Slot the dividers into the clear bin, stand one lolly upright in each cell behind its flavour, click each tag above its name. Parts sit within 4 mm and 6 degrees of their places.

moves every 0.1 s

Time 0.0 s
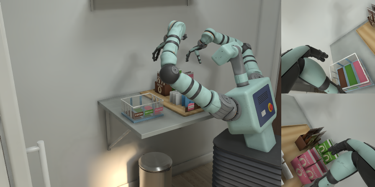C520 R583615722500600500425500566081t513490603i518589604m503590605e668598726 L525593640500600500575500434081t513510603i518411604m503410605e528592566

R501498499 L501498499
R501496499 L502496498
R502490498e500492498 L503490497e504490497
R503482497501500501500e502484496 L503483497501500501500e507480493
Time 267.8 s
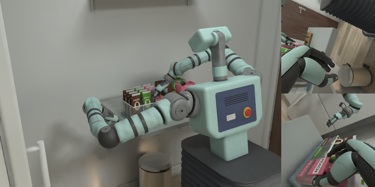C520 R521649640486596523413500451038t513505605i512574605m505537562e614588664 L458673597498593536404508474013t512473604i521447605m505448605e462640511

R500486499
R497487498
R491492495
R486496493
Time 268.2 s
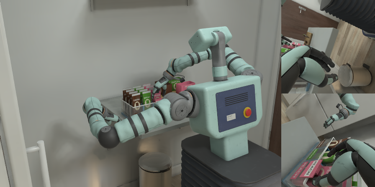C520 R518644639486596523413500451038t513505605i512574605m505537562e612586663 L458673597498593536404508474013t512473604i521447605m505448605e462640511

R485499493
R487501494
R493501496
hold
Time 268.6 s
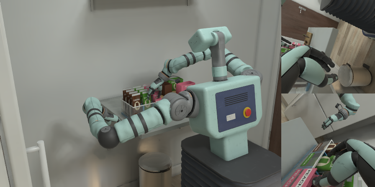C520 R512645637487596523413500451038t513505605i512574605m505537562e606586661 L458673597498593536404508474013t512473604i521447605m505448605e462640511

hold
hold
hold
hold
R501501499
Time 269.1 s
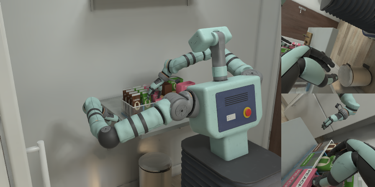C520 R512645637486596523413500451038t513505605i512574605m505537562e606586661 L458673597498593536404508474013t512473604i521447605m505448605e462640511

R501504499
R501505499
R501505499
R501506500t501501500
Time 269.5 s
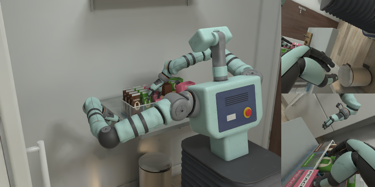C520 R512646636487596524413500451039t511504604i512574605m505537562e605587661 L458673596498593536404508474013t512473604i521447605m505448605e462640511

R501507501t502502500
R501507502t503503500
R501508503t504504501
R501508503t505504501e499504501
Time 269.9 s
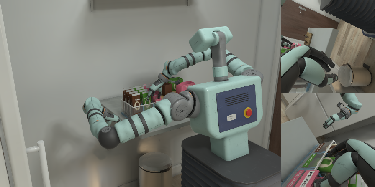C520 R512647636487596524413501451040t510503604i512574605m505537562e605587661 L458673596498593536404508474013t512473604i521447605m505448605e462640511

Rt506505501
R501508503
Rt507506501
hold
R501504503t508507501
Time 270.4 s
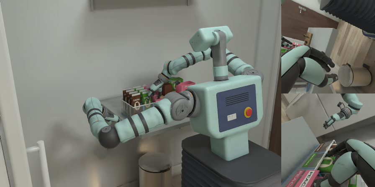C520 R512647636488596525413502451040t510503604i512574605m505537562e604586660 L458673596498593536404508474013t512473604i521447605m505448605e462640511

R501500503t509507502
R501497502
R502494501t507506501
R508492501t505506500
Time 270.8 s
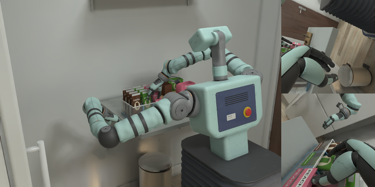C520 R512646637487596524413501451035t517507605i512574605m505537562e605586660 L458673597498593536404508474013t512473604i521447605m505448605e462640511

R514492503t500501500
R518495505t496497499
R519499506t495495499
R514504505t496496499
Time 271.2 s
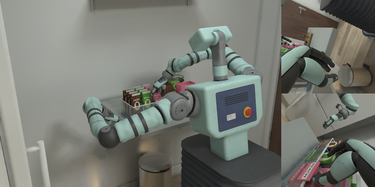C520 R519644639486596523413499451036t515507605i512574605m505537562e613585663 L458673597498593536404508474013t512473604i521447605m505448605e462640511

R507509502
R503511500
R502511500
R502506499
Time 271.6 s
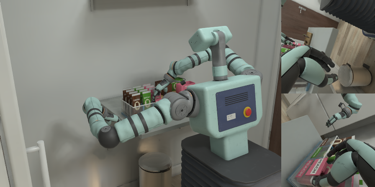C520 R520649640486596523413500451038t513505604i512574605m505537562e614588664 L458673597498593536404508474013t512473604i521447605m505448605e462640511

hold
hold
R501499500t499504500i500496500
Rt499506500i500494500
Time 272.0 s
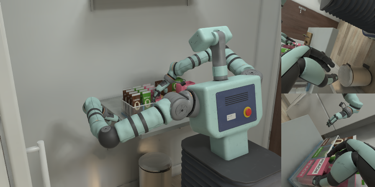C520 R520650640486596523413500451035t513506604i512572605m505537562e613588664 L458673597498593536404508474013t512473604i521447605m505448605e462640511

Rt500506500i501494500
Rt500505500i500494500
Rt500499500i500495500
Rt500502500i500497500
Rt501506500i501494500m500500498
Rm500500497
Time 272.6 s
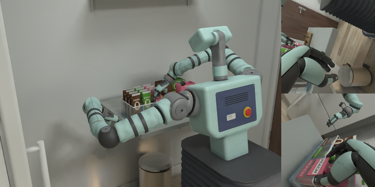C520 R520650640486596523413500451030t512510604i513567605m505537562e613588664 L458673597498593536404508474013t512473604i521447605m505448605e462640511

Rt501507500i501494500
R501498499i500493500m500500497
R501497499
Rm500500497
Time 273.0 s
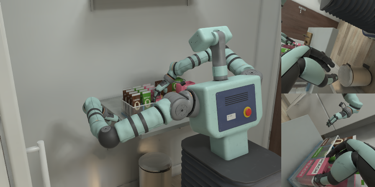C520 R520649640486596523413500451029t513510605i513567606m505537558e613588664 L458673597498593536404508474013t512473604i521447605m505448605e462640511

R502497500
hold
Rt500506499m500501498
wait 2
R501499499
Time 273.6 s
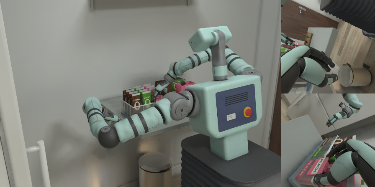C520 R520649640486596523413500451029t513511604i512567606m505538555e614588664 L458673597498593536404508474013t512473604i521447605m505448605e462640511

R501500499t499505500i500495499
R502500499t500502500i500498500
Rt501500500i500501500
Rt500499500i500502500
Rt500498500i500502500
Rt500497500i500503500
Rt500495500i500505500m500500501
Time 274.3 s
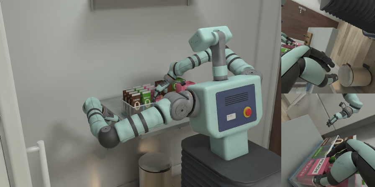C520 R520650640486596523413500451033t513508604i512570606m505538555e613588664 L458673597498593536404508474013t512473604i521447605m505448605e462640511

Rt500496500m500499504
Rt500498500m500500505
Rm500500505
Rm500500504
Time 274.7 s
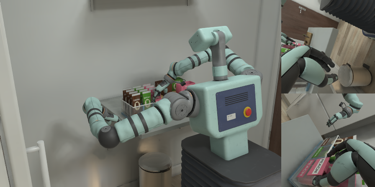C520 R520650640486596523413500451038t513505604i512574606m505537559e613588664 L458673597498593536404508474013t512473604i521447605m505448605e462640511

hold
hold
R501493499m500500501
R501485499i501500500
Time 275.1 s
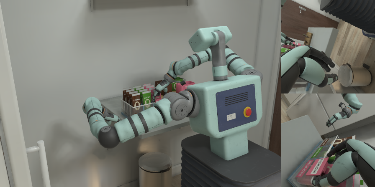C520 R520648640486596523413500451038t513505604i512574606m505537562e613588664 L458673597498593536404508474013t512473604i521447605m505448605e462640511

R501474499
R502466500
R505464500
R508467501e509487496
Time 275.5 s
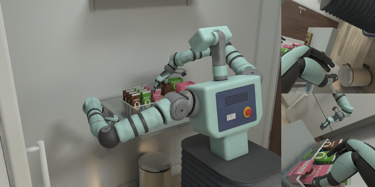C520 R521636640486596523413500451038t513505604i513574606m505537562e616582662 L458673597498593536404508474013t512473604i521447605m505448605e462640511

R514478505e514491498
R522488508
R531494512500499500500
R538498515
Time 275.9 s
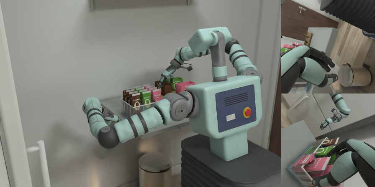C520 R532630645486596523413499450038t513505604i513574606m505537562e626580663 L458673597498593536404508474013t512473604i521447605m505448605e462640511

R544499517
R548499518
R550499519e547507494
R550500519499499499500
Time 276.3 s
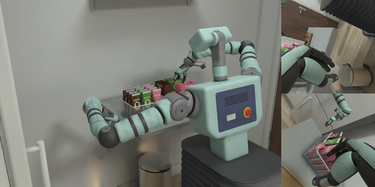C520 R552629654485596523413499450038t513505604i513574606m505537562e647583663 L458673597498593536404508474013t512473604i521447605m505448605e462640511

R550500519
R550500520
R550500520
R549503519
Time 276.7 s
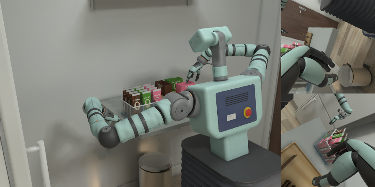C520 R573630664485596522414499449038t513505604i513574606m505537562e668588657 L458673597498593536404508474013t512473604i521447605m505448605e462640511

R548510519500499498500
R545518518
R541528516
R537534515
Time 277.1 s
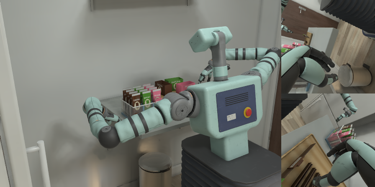C520 R592640672486597522414500448038t513505604i513574606m505537562e682592648 L458673597498593536404508474013t512473604i521447605m505448605e462640511

R533538513
R528539511
R523533508
R517525506
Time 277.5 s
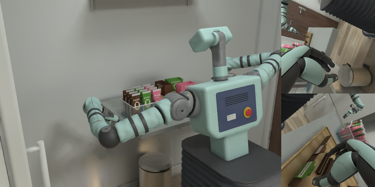C520 R603656677486597522414500448038t513505604i513574606m505537562e687595644 L458673597498593536404508474013t512473604i521447605m505448605e462640511

R509513503
R503503500
R501499499
hold
R501500499
